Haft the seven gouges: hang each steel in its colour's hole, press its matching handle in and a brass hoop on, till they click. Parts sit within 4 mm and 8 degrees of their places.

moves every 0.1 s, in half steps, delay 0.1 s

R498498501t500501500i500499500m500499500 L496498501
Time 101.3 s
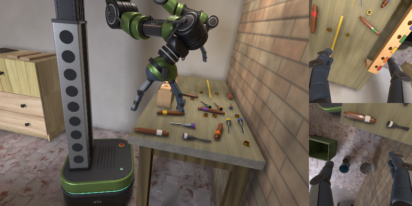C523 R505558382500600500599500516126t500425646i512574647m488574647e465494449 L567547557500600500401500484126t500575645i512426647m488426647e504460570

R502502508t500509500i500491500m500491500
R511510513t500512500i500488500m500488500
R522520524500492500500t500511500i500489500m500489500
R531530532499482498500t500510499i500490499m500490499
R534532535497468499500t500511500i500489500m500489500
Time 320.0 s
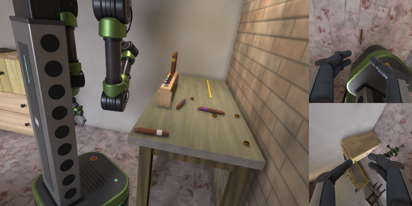C523 R431551560442554561522583448036t500473646i512526647m488526646e459581444 L368686557500600500599500484042t500530646i512471647m488471647e391579503

R499556498e500556500 L500556500e500556500
R499554498e500556500 L500554500e500556500
R499554498e500556500 L499554498e500556500
R499554498e500556500 L500554500e500556500
R499554498e500556500 L499556498e500556500
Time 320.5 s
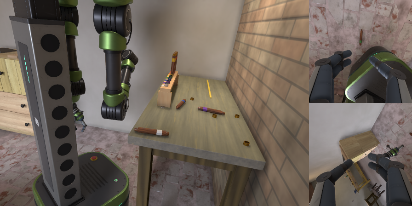C523 R431563560442554561522583448036t500473646i512526647m488526646e459593444 L368698557500600500599500484042t500530646i512471647m488471647e391590503

R499554498e501556502 L500554500e500556500
R499552498e501556502 L500552500e501556497
R499546498e500556506 L500546500e503556495
R499540498e501554508 L499540498e504552492
R499532498e500542506 L499532498e504542494
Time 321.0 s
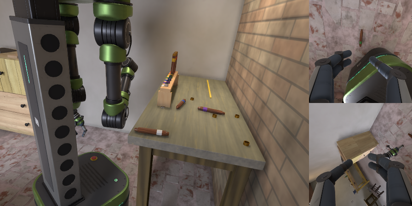C523 R431574560442554561522583448036t500473646i512526647m488526646e459604444 L368709557500600500599500484042t500530646i512471647m488471647e391602502

R499524498e501530504 L499524498e501528497
hold
hold
hold
hold
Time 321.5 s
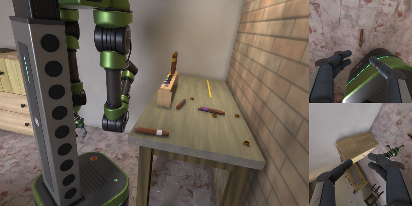C523 R430577560442554561522583448036t500473646i512526647m488526646e459610445 L368712557500600500599500484042t500530646i512471647m488471647e392607502

hold
R499504498 L500504500
R499510498e500510500 L500510500e500510500
R499520498e500522500 L500520500e500522500
R499532498e501536502 L500532500e500536500
R500544500e501546502 L500544500e500546500
R500556500e499552498 L500556500e499552503
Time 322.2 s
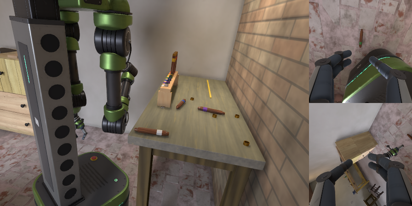C523 R430579560442554561522583448036t500473646i512526647m488526646e459612445 L368715557500600500599500484042t500530646i512471647m488471647e392610502

R500566500e500556494 L500566500e496556506
R499566498e499556492 L500566500e496558506
R499562498e499556496 L499562498e499558503
R499558498e499556498 L499558498e500556500
R499556498e500556500 L499556498e500556500
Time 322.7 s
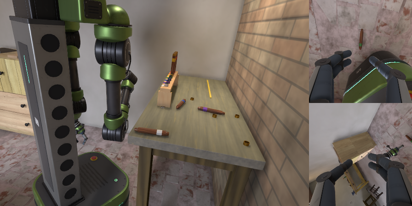C523 R430592560442554561522583448036t500473646i512526647m488526646e459623444 L368727557500600500599500484042t500530646i512471647m488471647e391621503

R499554498e500556500 L500554500e500556500
R499554498e500556500 L500556500e500556500
R499554498e501556502 L500554500e500556500
R499556498e500556500 L500556500e500556500
R499554498e500556500 L500554500e500556500
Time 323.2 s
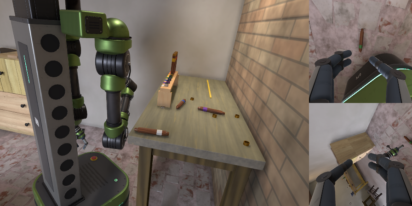C523 R430604560442554561522583448036t500473646i512526647m488526646e459634444 L368739557500600500599500484042t500530646i512471647m488471647e391632503

R499556498e500556500 L500556500e500556500
R500554500e501556502 L500554500e500556500
R500556500e500556500 L500556500e500556500
R500554500e501556502 L500554500e502556499
R499554498e500556500 L499554498e502556499
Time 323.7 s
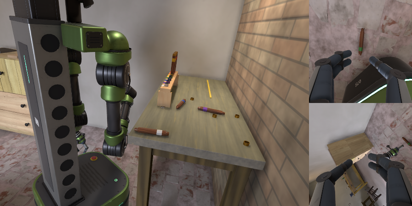C523 R430615560442554561522583448036t500473646i512526647m488526646e459645444 L368750557500600500599500484042t500530646i512471647m488471647e391643503

R499554498e500556500 L500554500e502556499
R499556498e500556500 L499556498e500556500
R499554498e500556500 L500554500e500556500
R499556498e500556500 L500556500e500556500
R499554498e500556500 L500556500e500556500
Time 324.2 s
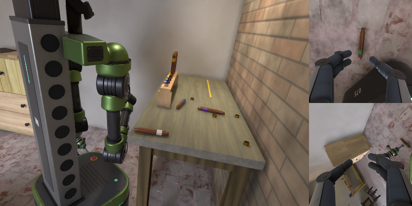C523 R430626560442554561522583448036t500473646i512526647m488526646e459656444 L368761557500600500599500484042t500530646i512471647m488471647e391654503

R500554500e500556500 L500556500e500556500
R500552500e501556502 L500552500e501556497
R500546500e500556506 L500546500e504554494
R499536498e501550508 L500536500e506548492
R499524498e500536506 L500524500e504534494
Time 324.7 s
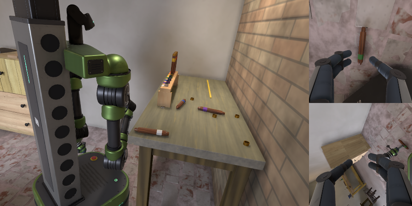C523 R430637560442554561522583448036t500473646i512526647m488526646e459667444 L368772557500600500599500484042t500530646i512471647m488471647e391665502

L500512500
hold
hold
hold
L500514500
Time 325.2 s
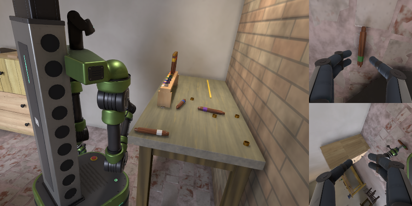C523 R430639560442554561522583448036t500473646i512526647m488526646e459672445 L368775557500600500599500484042t500530646i512471647m488471647e392669502

L503528501
L504544501
L504556501
L504560501
L503560501
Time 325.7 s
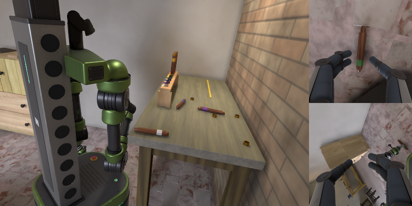C523 R430640560442554561522583448036t500473646i512526647m488526646e459672445 L369780557500600500599500484042t500530646i512471647m488471647e389670504

L503550501
L502536499
L500520500
L502510499
L500504500
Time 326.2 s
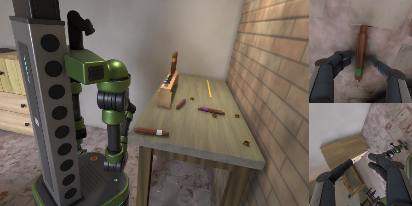C523 R430640560442554561522583448036t500473646i512526647m488526646e459672445 L369790557500600500599500484042t500530646i512471647m488471647e385671511

Lt500496500i500504500m500504500
Lt500488500i500512500m500512500
hold
L500504500500500500500t500487500i500512500m500513500
L496506501t500490497i500505498m500504498
Lt500477491i500513495m500513495
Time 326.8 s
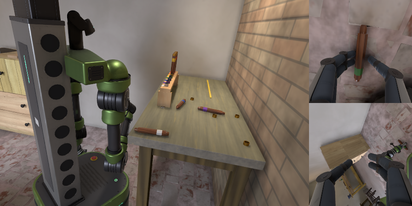C523 R431640560442554561522583448036t500473646i512526647m488526646e459672445 L370789557501600500599499484028t500526647i512482647m488481647e385671511

Lt500466484i500521491m500520491
Lt500470485i500522491m500521491
Lt500473486m500521491
Lt500473487
Lt500474487i500521491m500520491
Li500520491
hold
Lt500475488m500519492
hold
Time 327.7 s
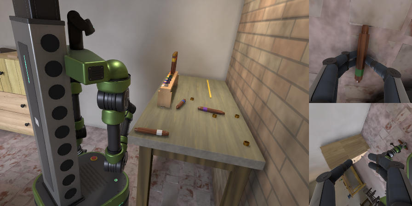C523 R430640560442554561522583448036t500473646i512526647m488526646e459672445 L370790557500600500599500484015t500517644i512486645m488485645e385671511

R500496500 L498498501
R500486500e500486500 L498488501e499486503
R500468500e500470500 L498470501e499470503
R501450497e500454500 L500450500e500452500
R501436497e501444504 L500436500e504444492
R499434498e501442504 L502432499e504442492
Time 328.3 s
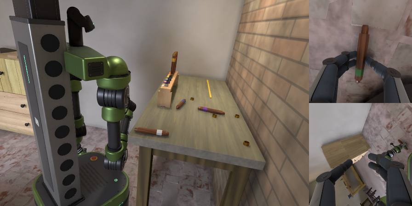C523 R431634560442554561522583448036t500473646i512526647m488526646e459668445 L369785557500600500599500484015t500517644i512486645m488485645e385668511

R499434498e501442504 L500432500e504442494
R499438498e501442502 L500438500e501442497
R499442498e500442500 L500442500t500476489e500442500
R499442498e500442500 L500442500e500442500
R499444498e500442500 L500444500e498442501
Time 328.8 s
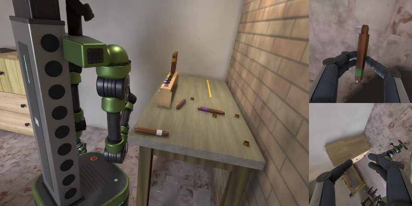C523 R431622560442554561522583448036t500473646i512526647m488526646e459657446 L369772557500600500599500485015t500517644i512486645m488485645e386656510

R499444498e500444500 L500444500e498444501
R499444498e500444500 L500444500e500444500
R500450500e499444496 L500450500e497446505
R500462500e499450492 L500462500e493452511
hold
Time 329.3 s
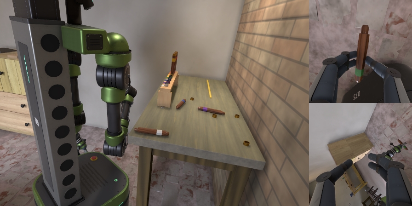C523 R431612560442554561522583448036t500473646i512526647m488526646e459646446 L369763557500600500599500484015t500517644i512486645m488485645e385645510

R499492498
L500496500
hold
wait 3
R499494498 L500494500
R499486498e500488500 L500486500e500488500
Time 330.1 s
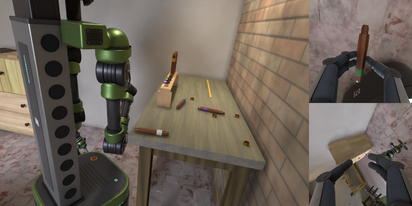C523 R431610560442554561522583448036t500473646i512526647m488526646e459642445 L369760557500600500599500484015t500517644i512486645m488485645e385641511

R499478498e500478500 L500478500e500478500
R500468500e500468500 L500470500e499468503
R500462500e500460500 L500462500e499460503
R500454500e500452500 L499452498e500452500
R499444498e500446500 L499444498e500446500
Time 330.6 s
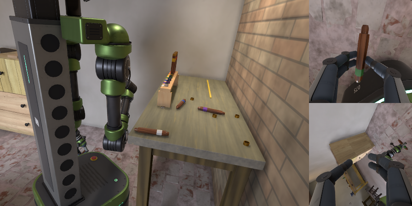C523 R430605560442554561522583448036t500473646i512526647m488526646e459638445 L369756557500600500599500484015t500517644i512486645m488485645e385637511

R499436498e501442502 L499436498e503442495
R499428498e500442506 L500430500e506440492
R499430498e500442506 L500430500t500477490m500520491e504442492
R499434498e501442504 L500434500e504442494
R499440498e500442500 L500440500e501442497
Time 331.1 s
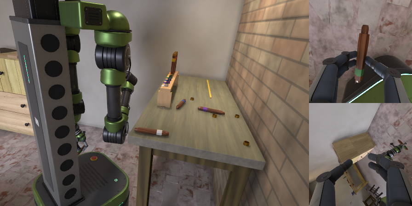C523 R430592560442554561522583448036t500473646i512526647m488526646e459626446 L369742557500600500599500485015t500517644i512486645m488485645e385626510

R499442498e500442500 L500442500e500442500
R499442498e500442500 L500442500e500442500
R499442498e500442500 L500440500e500442500
R499444498e499442498 L499442498e500442500
R501442497e500442500 L499442498e500442500
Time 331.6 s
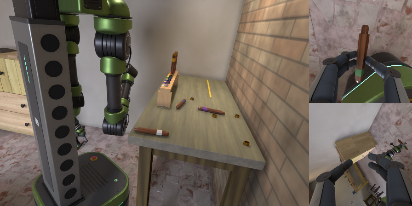C523 R430581560442554561522583448036t500473646i512526647m488526646e459615446 L369732557500600500599500484015t500518644i512486645m488486645e386614510

R501444497e499442498 L499444498e498444501
R499440498e501444502 L500442500e500444500
R499442498e500444500 L500442500e500444500
R499442498e500444500 L500442500e500444500
R499444498e499444498 L500444500e498444501
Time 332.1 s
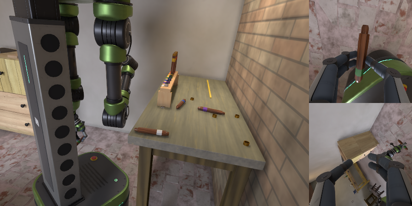C523 R431569560442554561522583448036t500473646i512526647m488526646e459604446 L369719557500600500599500484015t500518644i512486645m488486645e386603510

R499442498e500444500 L500442500e500444500
R499442498e501444502 L500442500e500444500
R499442498e500444500 L500442500e500444500
R499444498e500444500 L501444497e500444500
R499444498e499444498 L499444498e500444500
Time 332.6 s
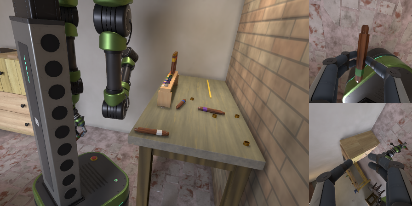C523 R431557560442554561522583448036t500473646i512526647m488526646e459593446 L369708557500600500599500484015t500518644i512486645m488486645e386592510

R499446498e499444498 L499444498e498444501
R499442498e500444500 L500442500e500444500
R499442498e500444500 L500442500e500444500
R499440498e501444502 L500442500e500444500
R499444498e500444500 L499444498e500444500
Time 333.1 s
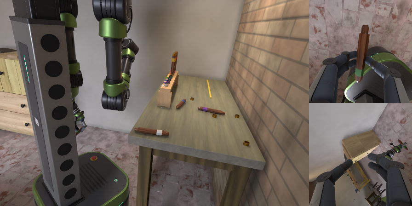C523 R431546560442554561522583448036t500473646i512526647m488526646e459581446 L369697557500600500599500484015t500518644i512486645m488486645e386581510

R499442498e500444500 L499442498e500444500
R499442498e500444500 L499442498e500444500
R499442498e500444500 L500442500e500444500
R499444498e500444500 L500444500e500444500
R499446498e499444498 L500444500e498444501
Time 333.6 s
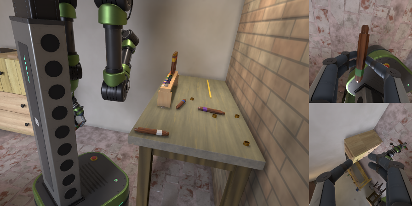C523 R430535560442554561522583448036t500473646i512526647m488526646e459570446 L369686557500600500599500484015t500518644i512486645m488486645e386570510

R499444498e499444498 L500444500t500478491i500521490m500519491e498444501
R501444497e499444498 L499444498e500444500
R501442497e500444500 L499442498e500444500
R499442498e500444500 L499442498e500444500
R499442498e500444500 L500442500e500444500
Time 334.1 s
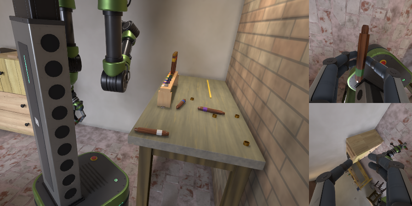C523 R431524560442554561522583448036t500473646i512526647m488526646e459559446 L369675557500600500599500484015t500518644i512486645m488486645e385559510

R499444498e500444500 L500444500e498444501
R499448498e499444496 L500448500i500520491m500518492e497444503
R499454498e499444492 L499454498e494444508
R499462498e499450492 L499462498t500478491e494452508
R499470496e500464494 L499470498e496464506
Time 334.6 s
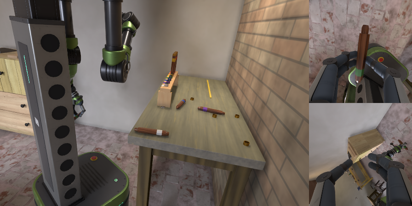C523 R431514560442554561522583448036t500473646i512526647m488526646e459548446 L369665557500600500599500484015t500518644i512486645m488486645e385547510

R499480496e499478498 L500478500e499478503
hold
hold
hold
hold
L499482498t500479492i500519491
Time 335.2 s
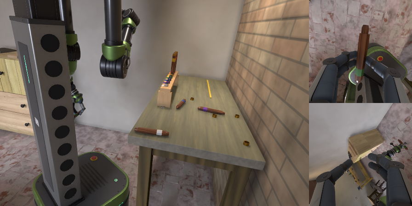C523 R430511560442554561522583448036t500473646i512526647m488526646e459543445 L369662557500600500599500484015t500518644i512486645m488486645e385543511

L500466500500502500500
L507448508503510503500
L514440519506520504500m500517492
R501498497 L525444532509532508500t500480492i500518492m500516493
L534452540511540509500
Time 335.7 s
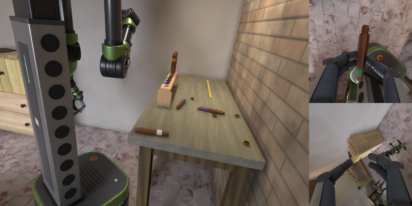C523 R430511560442554561522583448036t500473646i512526647m488526646e459543445 L370655559499600501598501480015t500518645i512486645m488486645e387542506

L543462543514546510500t500481492i500517492
L549466543516546510500
L555470541518548509500
L557470541517548507500
L560470537517548507500
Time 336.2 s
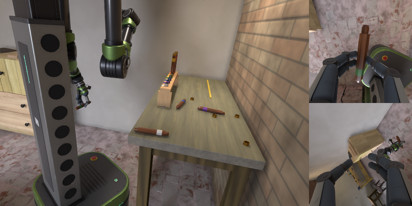C523 R431511560442554561522583448036t500473646i512526647m488526646e459543445 L378647567494599511588511453015t500518645i512486645m488486645e384541500

L562468535517548507500
L565468532520548508500
L564466528520548508500
L564464528520546510500
L563462526522546510500
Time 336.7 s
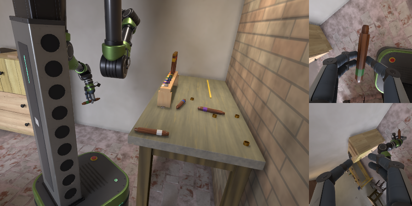C523 R431511560442554561522583448036t500473646i512526647m488526646e459543445 L390641575493597525567523429015t500518645i512486645m488486645e378541498

L563462526523544512500
L564460524525544511500
L564458522525544511500
L563456520526542510500
L560454517527542512500
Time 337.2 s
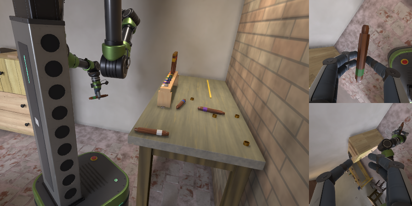C523 R431511560442554561522583448036t500473646i512526647m488526646e459543445 L403634581496591541540540417015t500518645i512486645m488486645e372540498

L561452514529542512500m500515494
L560452510529542512500
L561452508529542512500
L561450506529542512500
L559450502529540512500
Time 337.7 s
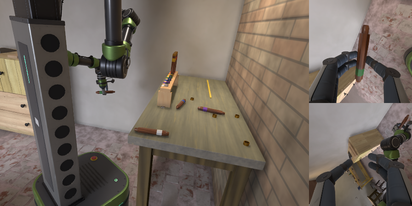C523 R431511560442554561522583448036t500473646i512526647m488526646e459543445 L415624584503581558512558419015t500518645i512486645m488486645e366540499

L558448498530540509500
L557448494530540509500
L556448492531540511500
L556446492533540511500
L556448492533538511500
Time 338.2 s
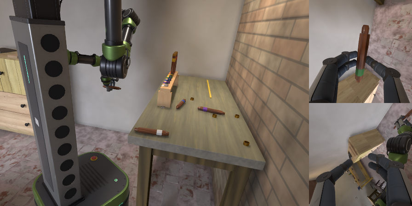C523 R431511560442554561522583448036t500473646i512526647m488526646e459543445 L427614585515569571486573433015t500518645i512486645m488486645e360539501

L558446492533538511500
L560448489533538511500
L561446487535538510500
L561446487535538510500
L562448484535538512500
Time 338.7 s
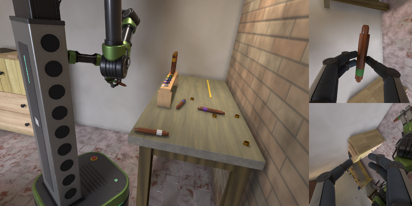C523 R431511560442554561522583448036t500473646i512526647m488526646e459543445 L439604583530553579465583457015t500518645i512486645m488486645e356539506

L562448484535536512500
L563448482535536512500
L563448480537534511500
L565446479537534511500
L564444477537534511500
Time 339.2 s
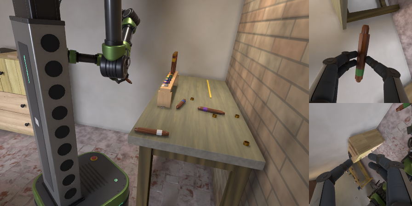C523 R431511560442554561522583448036t500473646i512526647m488526646e459543445 L452593581547537580451586489015t500518645i512486645m488486645e355540511

L564442475537534509500
L565440473538534509500
L565440473540532508500
L564438471541532510500
L562438472541530510500
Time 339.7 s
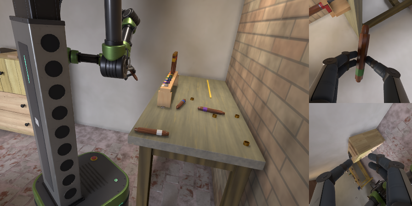C523 R431511560442554561522583448036t500473646i512526647m488526646e459543445 L466581576563521575446581523015t500518645i512486645m488486645e357540515

L562438470542530512500
L564440469542530512500
L569442465540530513500
L572446462540530513500
L580448455540530513500
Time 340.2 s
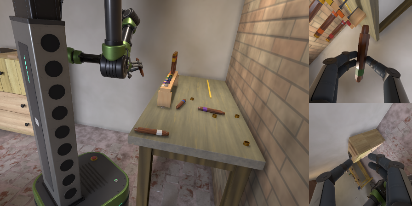C523 R431511560442554561522583448036t500473646i512526647m488526646e459543445 L479569570576507564448565555015t500518645i512486645m488486645e361541517

L585452452540528513500
L592454445540528513500
L596458440540528513500
L603460434540530514500
L608462430540530514500
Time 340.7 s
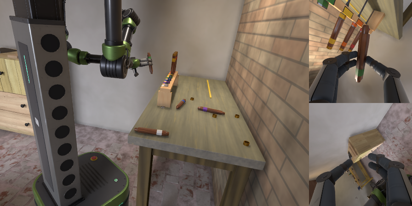C523 R431511560442554561522583448036t500473646i512526647m488526646e459543445 L497560561587499549456543579015t500518645i512486645m488486645e370543519

L610464425539530517500
L610464423538528515500
L603468423538526515500
L593474428535522512500
L570486442528518510500
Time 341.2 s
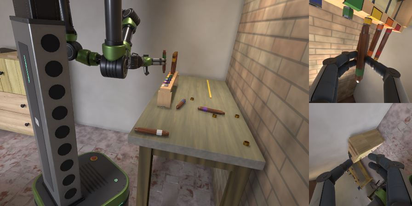C523 R431511560442554561522583448036t500473646i512526647m488526646e459543445 L519553546595499530470515594015t500518645i512486645m488486645e385543518

L547496458521512506500
L526502475512508505500
hold
L503500495
hold
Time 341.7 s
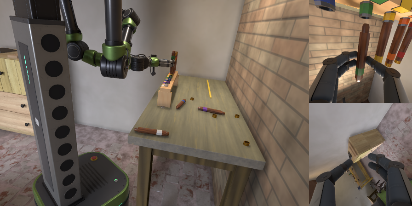C523 R431511560442554561522583448036t500473646i512526647m488526646e459543445 L529552538598500522478500598015t500518645i512486645m488486645e393542517

hold
hold
hold
L497496499
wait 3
L495504497497500499500
L495510497494500500500
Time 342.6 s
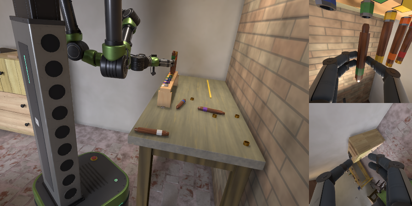C523 R431511560442554561522583448036t500473646i512526647m488526646e459543445 L529551538598500522478500598015t500518645i512486645m488486645e393542517

L495516497
L497520499t500477489i500519491m500517492
L497524499t500474487i500522489m500520491
L499524498t500473487m500521491
L499526498i500523489
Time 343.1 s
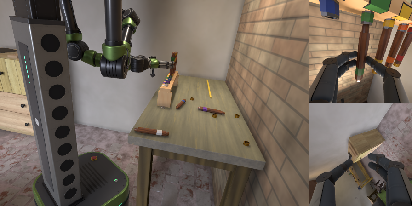C523 R431511560442554561522583448036t500473646i512526647m488526646e459543445 L529555537598501522478503598015t500518645i512486645m488486645e393542517

L499524498
L497522499
L497524499
hold
hold
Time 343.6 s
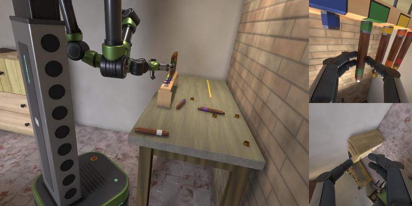C523 R431511560442554561522583448036t500473646i512526647m488526646e459543445 L529558537598499522478503598015t500518645i512487645m488486645e394542517

Lt500471484i500520491m500520491
hold
hold
L497512499t500478490i500516494m500515494
L497506499t500492497i500506498m500506498
L497502499t500501500i500499500m500499500
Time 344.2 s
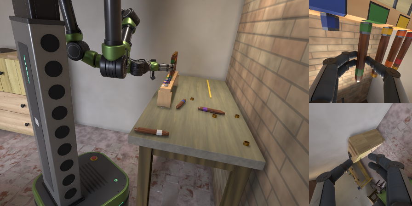C523 R430511560442554561522583448036t500473646i512526647m488526646e459543445 L529558537598499522478503598015t500518645i512486645m488485645e395542517

L497498499t500502500i500498500m500498500
Lt500503500i500497500m500497500
L495494497t500504500i500497500m500496500
L486494496t500507500i500492500m500492500
L477494495t500505501i500492501m500493501
